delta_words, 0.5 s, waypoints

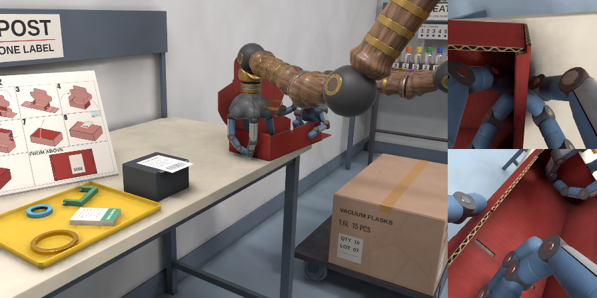R 235 372 1443, -55 50 -67, -79 -4 61, 152, tips 0 -66 174, -25 0 112, -1 106 178, 17 0 147. L 79 397 1290, -1 100 -1, 12 -1 -99, 14, tips 0 13 175, 21 -2 171, 4 -21 172, -10 2 173. Base. Camera 1264, 0 29 96, 100 0 0

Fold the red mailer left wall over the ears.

R left 1 down 1 near 2 tipaway 0 close 15t500509499i500500501m502491503r504500495 L right 5 up 14 away 4 cw 3 open 27t500517502i515502505m497486504r482498503
